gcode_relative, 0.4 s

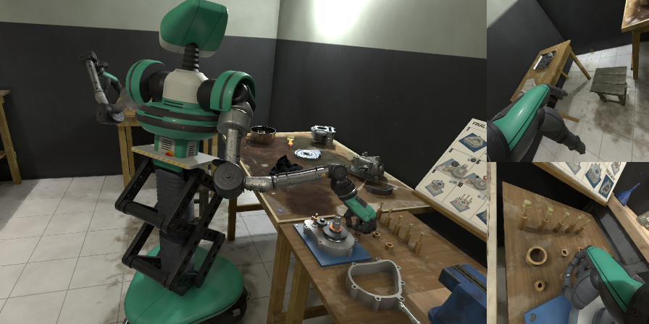R 63 -690 10, -1 0 -100, 2 -100 0, 0, tips 18 37 106, 19 54 108, 7 44 67, -9 40 59, -21 40 54. L 241 677 226, 0 0 -100, -100 0 0, 96, tips 15 12 123, 21 -106 124, 4 -106 125, -13 -107 122, -28 -104 102. Base. Camera -838 -746 581, 81 44 -39, 50 -86 6

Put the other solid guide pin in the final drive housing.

T1 G91 G1 X-12.1 Y7.5 Z67.2 A-0.3 B0.0 C-1.8 S0.5
T1 M100 (middle) 0.0 0.0 -1.9
T1 M100 (ring) -0.9 0.2 -0.6
